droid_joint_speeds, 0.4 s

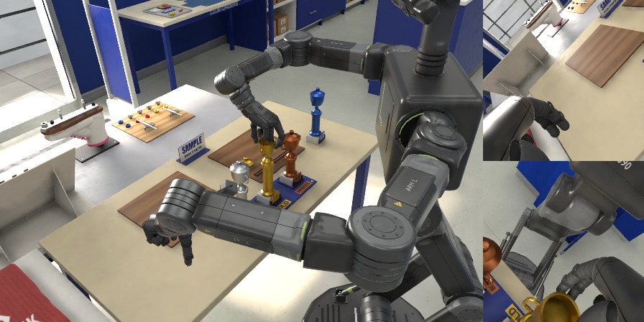R joints 90 29 -91 85 126 -99 -105, 389 -102 244, -1 1 -100, -96 28 1, 55, tips 16 12 125, 24 82 126, 6 81 125, -10 40 66, -21 39 60. L joints 101 67 -97 78 115 -64 -39, 519 399 296, 0 1 -100, -70 71 0, 65, tips 15 -7 124, 24 -87 126, 6 -87 125, -10 -40 66, -21 -39 60. Torso joints 383. Base. Camera 259 957 926, 16 -80 -58, -99 -16 -6

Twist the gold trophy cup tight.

[0.00, -0.01, 0.00, -0.01, 0.00, 0.00, 0.00, 0.65, 0.002, 0.019, -0.004, -0.002, -0.004, -0.002, 0.000, -0.004, -0.003, 0.000, -0.001, -0.007, -0.001, 0.000, -0.005, 0.00, -0.01, 0.00, -0.01, 0.00, 0.00, -0.01, 0.32, 0.000, 0.000, 0.000, 0.000, 0.000, 0.000, 0.000, 0.000, 0.000, 0.000, 0.000, 0.000, 0.000, 0.000, 0.000, 0.000, 0.000, 0.000, 0.000]
